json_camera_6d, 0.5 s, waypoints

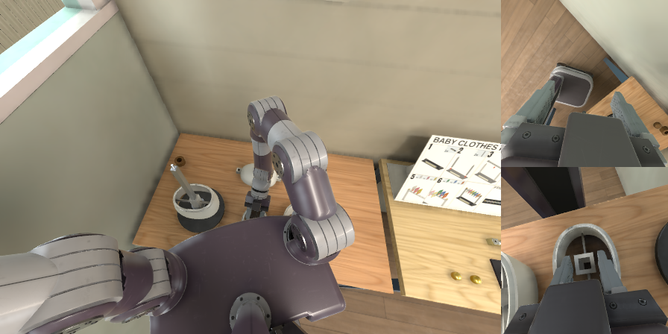R 14 225 825, -15 93 34, -97 -21 12, 43. L -452 391 468, -3 51 86, -40 -79 46, 94. Base. Camera 910, 0 -50 -87
{"right": {"position": [0.014, 0.225, 0.825], "rotation": [-0.185, 0.309, -0.933, -0.971, -0.206, 0.124], "gripper": 0.043}, "left": {"position": [-0.452, 0.391, 0.468], "rotation": [-0.916, 0.328, -0.232, -0.400, -0.793, 0.460], "gripper": 0.094}, "base": [0.000, 0.000, 0.000]}

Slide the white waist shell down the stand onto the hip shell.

{"right": {"position": [0.012, 0.244, 0.836], "rotation": [-0.186, 0.313, -0.931, -0.970, -0.209, 0.124], "gripper": 0.043}, "left": {"position": [-0.451, 0.391, 0.468], "rotation": [-0.916, 0.328, -0.231, -0.400, -0.793, 0.460], "gripper": 0.094}, "base": [0.000, 0.000, 0.000]}
